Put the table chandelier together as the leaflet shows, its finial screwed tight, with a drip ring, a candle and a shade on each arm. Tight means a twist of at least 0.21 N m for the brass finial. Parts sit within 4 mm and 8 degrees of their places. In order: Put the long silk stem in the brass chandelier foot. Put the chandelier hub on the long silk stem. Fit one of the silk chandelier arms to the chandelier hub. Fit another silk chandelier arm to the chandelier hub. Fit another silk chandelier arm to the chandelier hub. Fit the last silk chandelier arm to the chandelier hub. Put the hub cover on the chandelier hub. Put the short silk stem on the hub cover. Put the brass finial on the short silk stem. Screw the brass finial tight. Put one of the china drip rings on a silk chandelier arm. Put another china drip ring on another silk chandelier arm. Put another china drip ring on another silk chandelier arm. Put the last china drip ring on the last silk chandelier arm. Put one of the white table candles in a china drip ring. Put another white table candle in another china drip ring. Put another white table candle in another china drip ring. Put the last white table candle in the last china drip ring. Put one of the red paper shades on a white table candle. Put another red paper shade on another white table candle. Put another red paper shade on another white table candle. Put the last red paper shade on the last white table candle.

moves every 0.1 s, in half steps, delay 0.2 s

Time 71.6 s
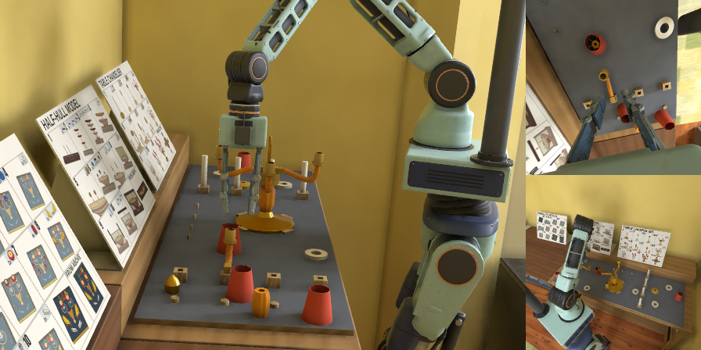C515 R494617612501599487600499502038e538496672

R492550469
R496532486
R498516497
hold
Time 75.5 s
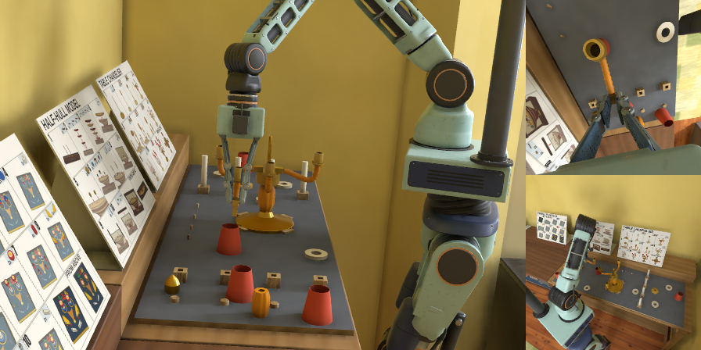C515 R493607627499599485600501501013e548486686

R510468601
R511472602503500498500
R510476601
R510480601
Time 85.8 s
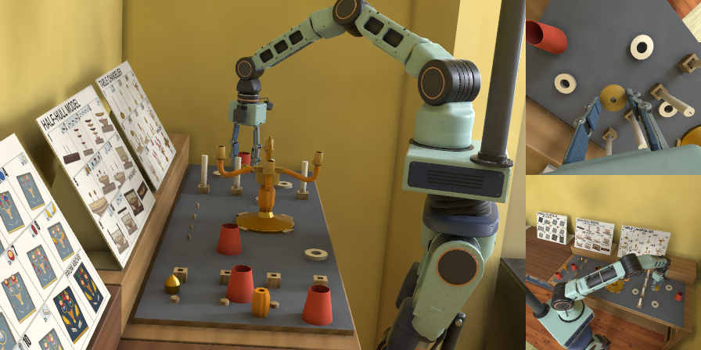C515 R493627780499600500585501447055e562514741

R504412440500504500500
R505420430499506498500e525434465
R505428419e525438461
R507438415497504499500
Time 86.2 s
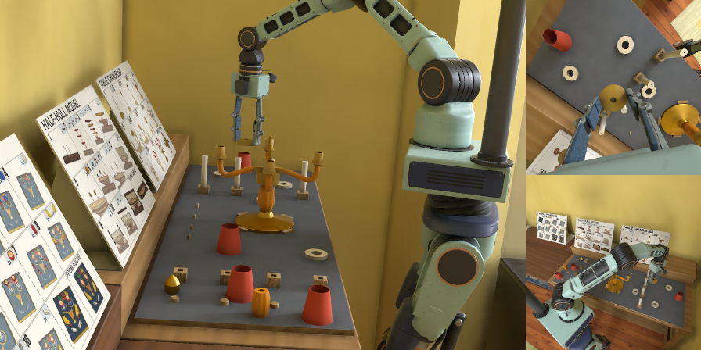C515 R494607769499600501583501444055e567497733

R507446407497506499500
R507452403
R507458400499504498500
R507464400499504498500
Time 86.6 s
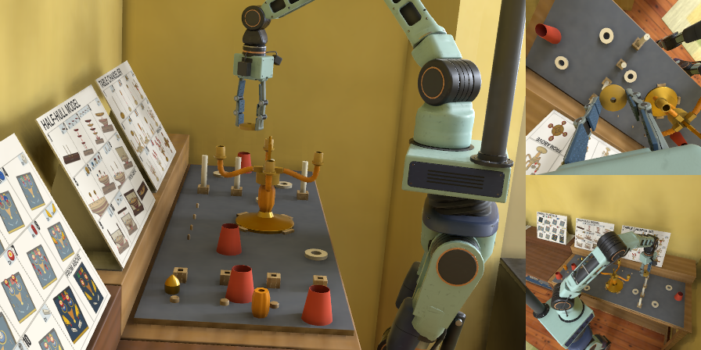C515 R496593750499600500581501441055e572484722

R507468396499504498500
R506474394499504498500
R506480394499506498500
R506486394
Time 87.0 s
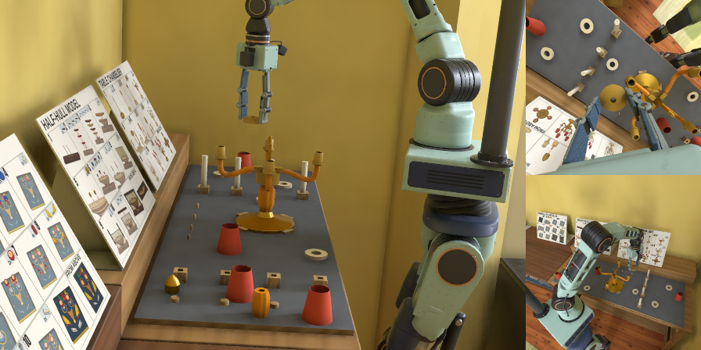C515 R498585727500600501579501439055e576475710

R507494400
R506502413498502501500
R504510440
R503512467
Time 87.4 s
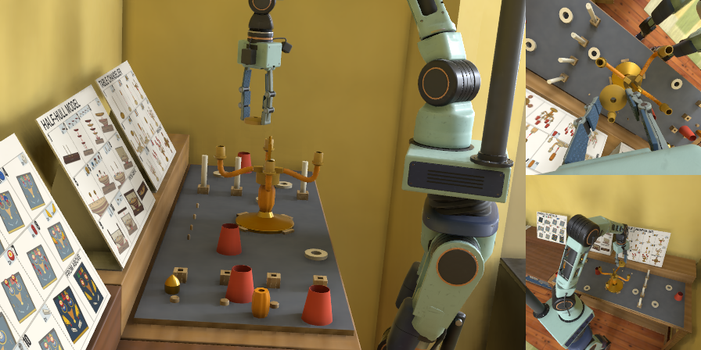C515 R500583705500600501578501437055e577470700

R501510487499500498500
hold
hold
hold
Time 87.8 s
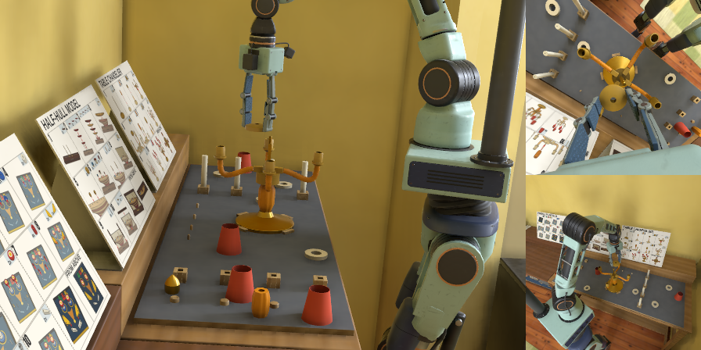C515 R501585699500600500577500436055e577471699

hold
R506500498
R515502498
R528504496
R538506492498500501500
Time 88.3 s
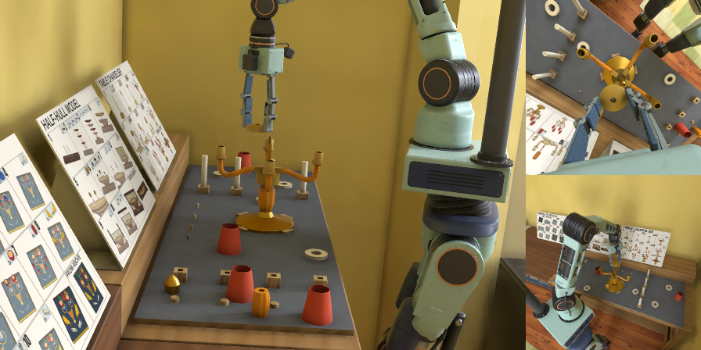C515 R502585698500600500577500436055e578470698

R532504494
R522504498499500498500
R509508499
R502514499
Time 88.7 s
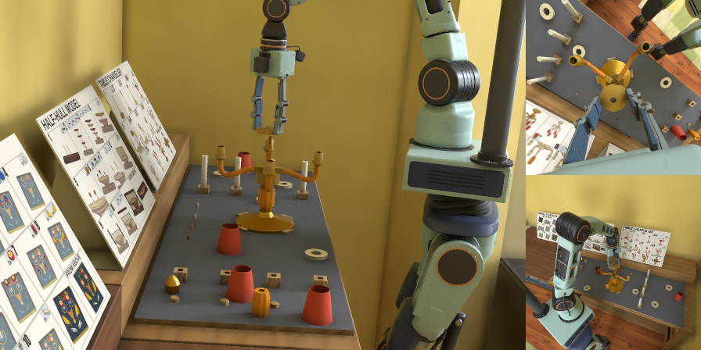C515 R509586697499600500577500436055e582468696

R500518500
R500520500
R500520500
R500520500
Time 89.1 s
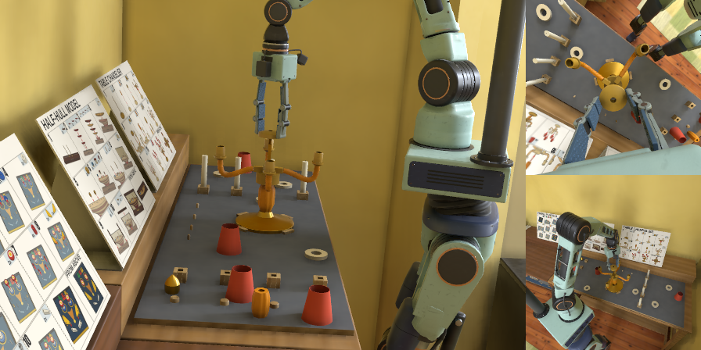C515 R510590697500600500577499436055e580469697

R500518500
R500516500
hold
hold
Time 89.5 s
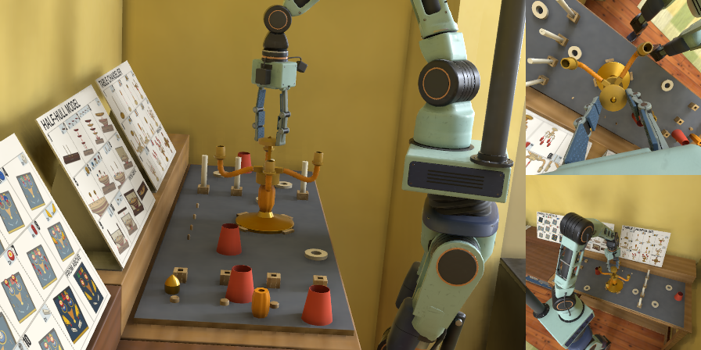C515 R510594697501600500577499436055e578470699

hold
R500510500
R500522500e490508514
R500538500e481514519
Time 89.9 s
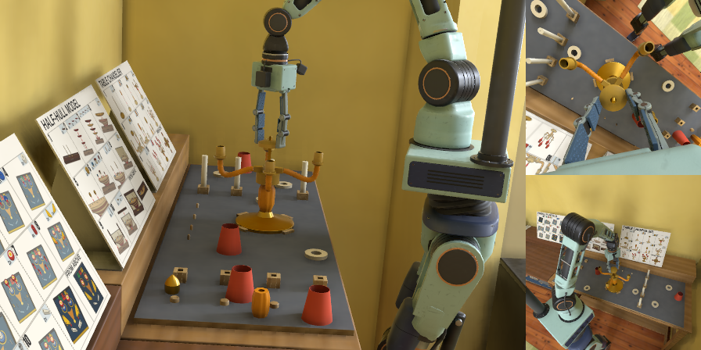C515 R510595697500600500577500436055e578470699

R500548500e474516519
R499546498
R499534498
R499524498
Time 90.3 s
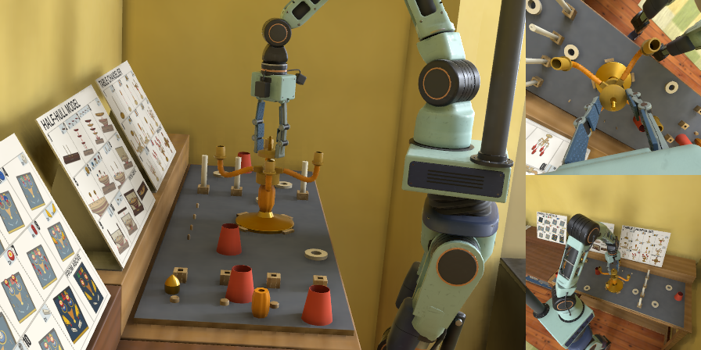C515 R510603697501600499577499436055e572474703

R499516498
R499508498
hold
hold
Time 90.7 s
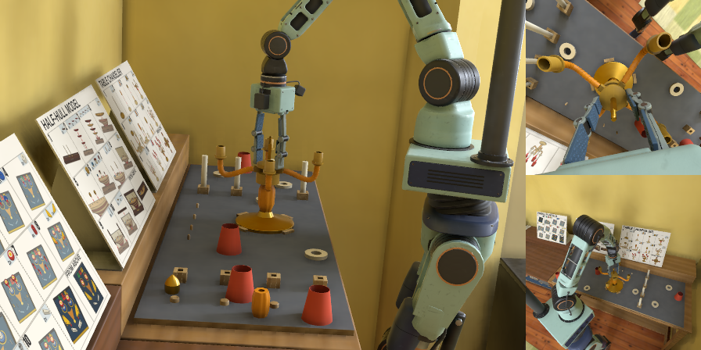C515 R510608697500600500577500436055e570475704

R499504498500500500519
hold
hold
hold
hold
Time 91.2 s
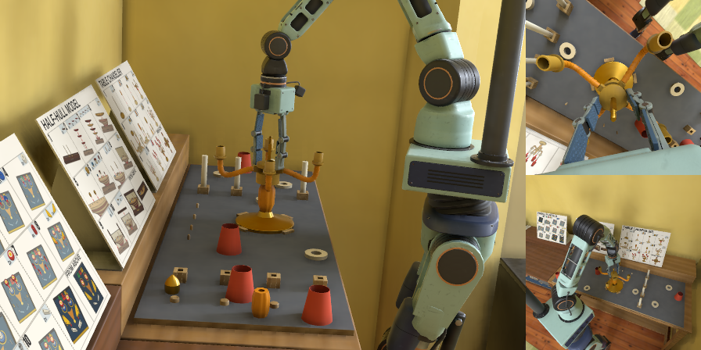C515 R509609697500600500577500436074e570475704

hold
hold
hold
R501486502
R500470500
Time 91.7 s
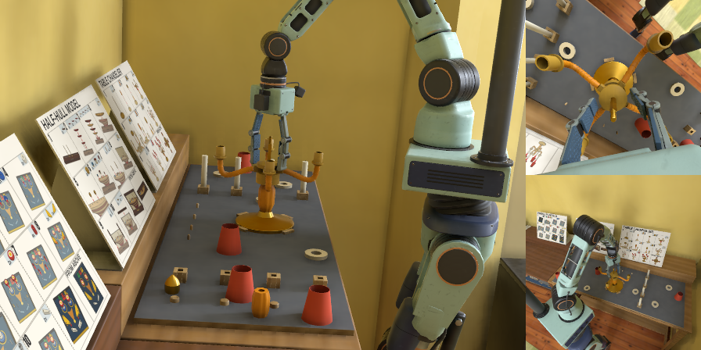C515 R509608697500600500577500436074e570475704

R501444497
R499424491500500500482
R499410477500498500500
R500410460
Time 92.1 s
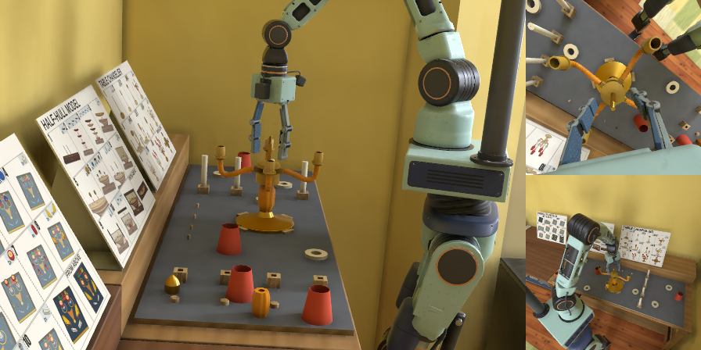C515 R509597696500600500577500436072e577470700

R498420437499496498500
R497438417499496498500
R497462402500496500500
R497482395500496500500
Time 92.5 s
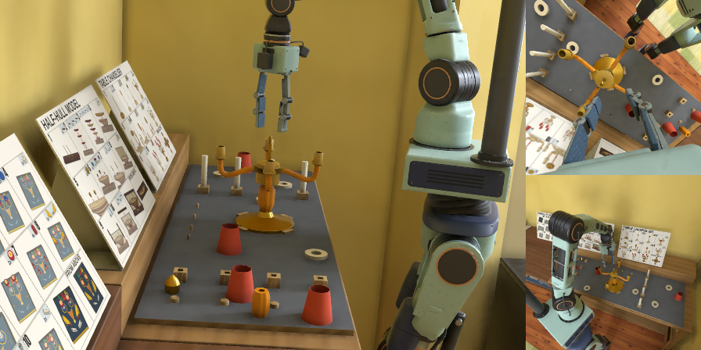C515 R509580684500600500579500438056e585465690

R498498392499496498500
R496510393499496498500
R497518395497494499500
R495524396498494501500
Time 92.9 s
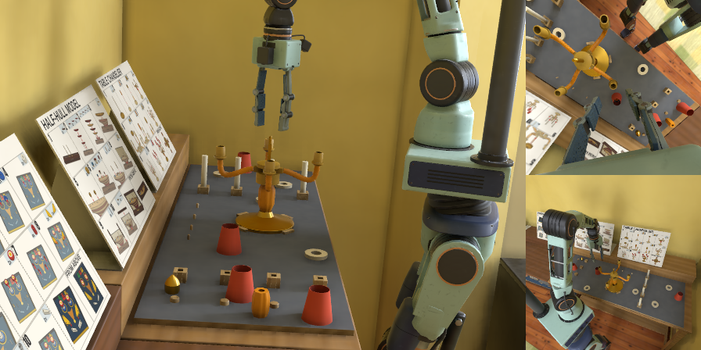C515 R509578660500600501580500441056e582465685

R496530398498496501500e447520491
R496536398498496501500
R496538401498496501500
R496540401498496501500
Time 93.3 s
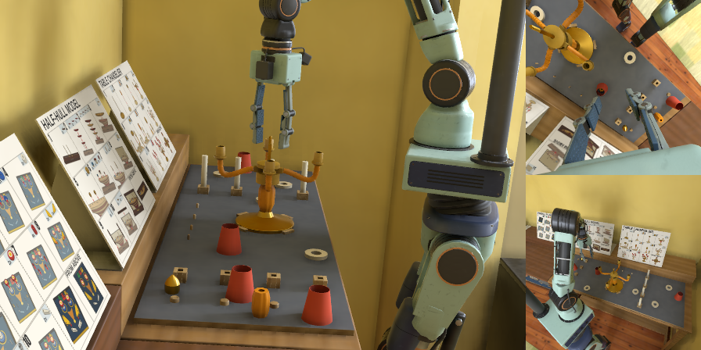C515 R509585638500600500583500444056e570470682

R497544400498496501500
R497546402498496501500
R498548404498494501500
R497548407
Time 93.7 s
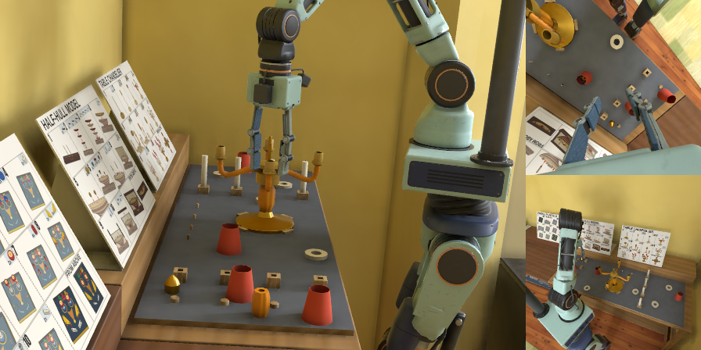C515 R509594616500600500584500446056e557477672

R497550407498496501500
R496552408498496501500
R497554410498496501500
R497556410498494501500
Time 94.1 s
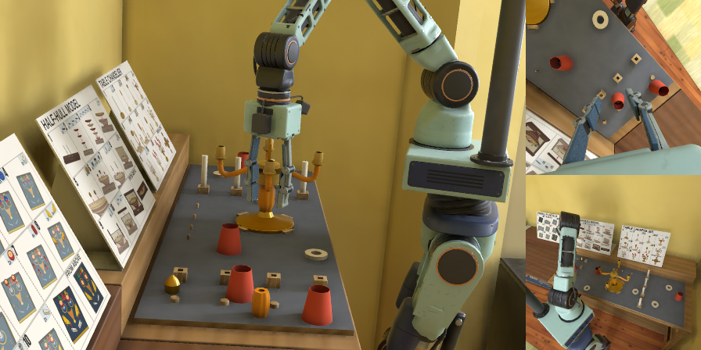C515 R509605595501600500586499449056e547488658

R497558410e470564434
R497560414499496503500e475566435
R498558423
R497554433
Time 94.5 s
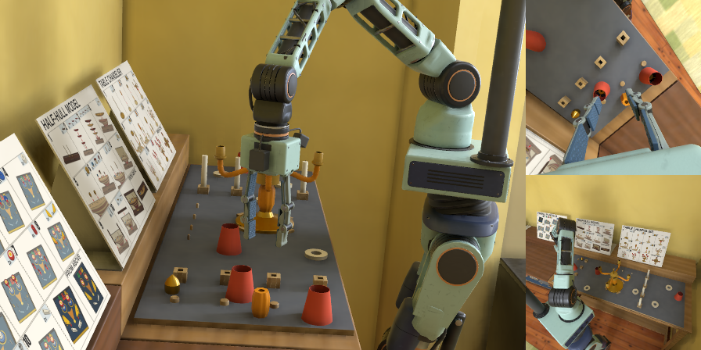C515 R509620573501600501588500452056e540502643

R497542454
R497526476
R497510492
hold
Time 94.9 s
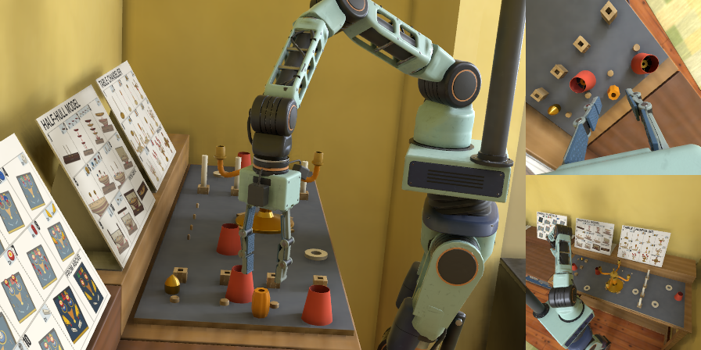C515 R509628565500600501588500452056e539513633

R498500501
hold
hold
hold
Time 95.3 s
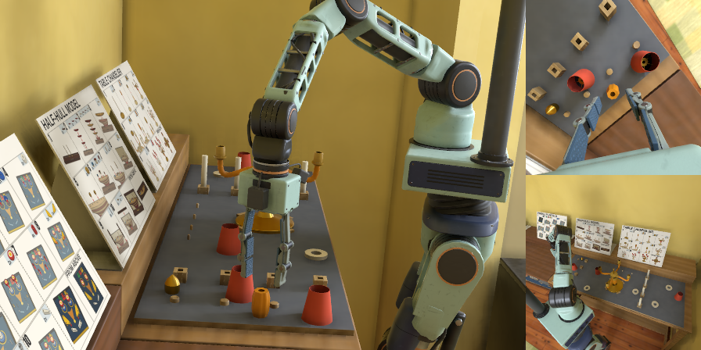C515 R509628565500600500588500452056e539513633

R500512500
R500528500
R500544500500498500500
R498552501
R498548501
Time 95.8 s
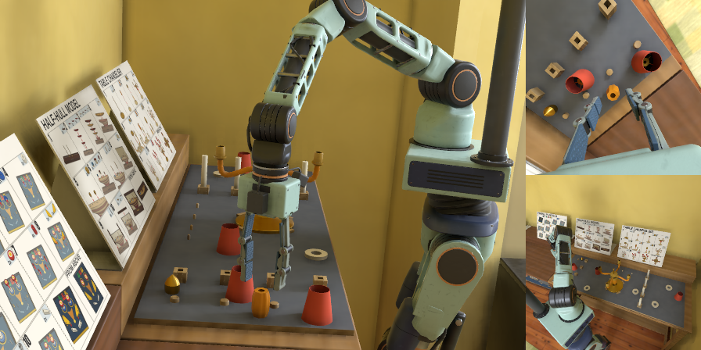C515 R509632564500600500588500452056e538516632

R498534501
R500516500
hold
hold
